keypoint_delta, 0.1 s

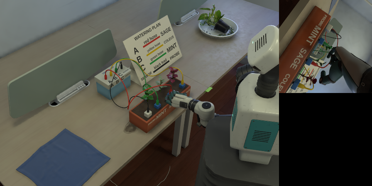R 179 1135 1228, -18 16 97, -98 0 -18, 32, tips 16 14 108, 15 79 109, 7 44 74, -10 40 66, -22 39 59. Base. Camera 1296, 0 68 74, 100 0 0

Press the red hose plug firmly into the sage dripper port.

R522477504493492503486499496t500500500i500500500m500500500r500500500l500500500 B500500500
